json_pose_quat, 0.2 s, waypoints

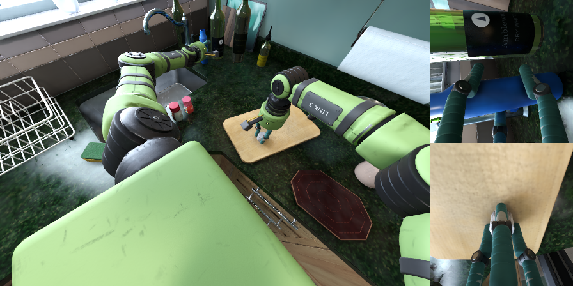R 416 189 944, 0 0 -100, 32 -95 0, 29. L 559 760 994, 79 55 -27, 10 -55 -83, 53. Camera 91 55 1395, 31 41 -86, 80 -60 0
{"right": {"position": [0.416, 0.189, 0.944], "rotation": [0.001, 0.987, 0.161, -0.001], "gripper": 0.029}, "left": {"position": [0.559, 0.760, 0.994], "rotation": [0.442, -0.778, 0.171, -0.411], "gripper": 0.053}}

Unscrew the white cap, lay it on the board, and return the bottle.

{"right": {"position": [0.416, 0.189, 0.943], "gripper": 0.000}, "left": {"position": [0.562, 0.760, 0.984], "rotation": [0.443, -0.779, 0.170, -0.411], "gripper": 0.045}}
